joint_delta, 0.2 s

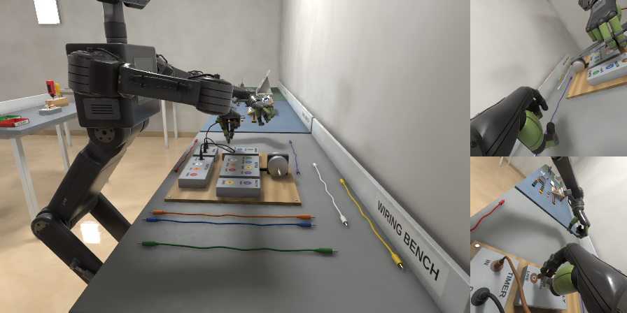R joints 80 1 -97 100 52 -51 35, 356 203 91, 12 5 -99, 26 96 8, 2, tips 15 36 124, 24 53 126, 6 53 125, -10 43 56, -22 41 51. L joints 53 67 -64 54 153 -68 -98, 519 434 88, 27 -41 -87, -47 74 -49, 14, tips 17 -27 106, 18 -68 107, 7 -44 74, -10 -41 66, -21 -39 60. Torso joints 418. Base. Camera 459 -950 407, -6 94 -33, 100 7 0

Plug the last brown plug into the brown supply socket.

R503491497494501492499498t502514495i497492497m500494497r500500500l500500500 L500500500500500500500499t500501500i500500500m500500500r500500500l500500500 B500500500
